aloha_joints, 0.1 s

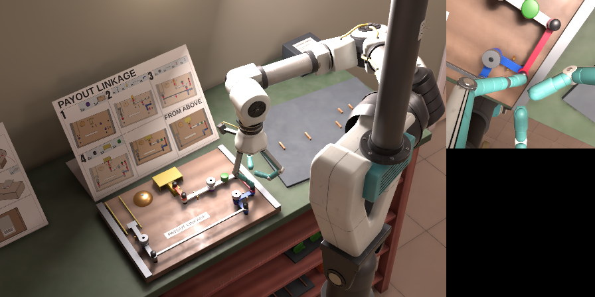R joints 61 49 -77 115 -112 88 -10, 391 -141 69, 1 1 -100, -29 -96 -1, 10, tips 0 3 198, 14 8 146, -13 8 146. Torso joints 471. Base. Camera -389 807 1395, 49 -53 -70, -76 -65 -4
[1.056, 0.860, -1.349, 2.005, -1.950, 1.543, -0.167, 0.06, 0.000, 0.003, 0.198, 0.014, 0.008, 0.146, -0.013, 0.008, 0.146, 0.471, 0.000, 0.000, 0.000]

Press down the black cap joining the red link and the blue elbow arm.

[1.037, 0.859, -1.361, 1.985, -1.969, 1.521, -0.179, 0.05, 0.000, -0.001, 0.200, 0.014, 0.008, 0.146, -0.014, 0.008, 0.146, 0.471, 0.000, 0.000, 0.000]
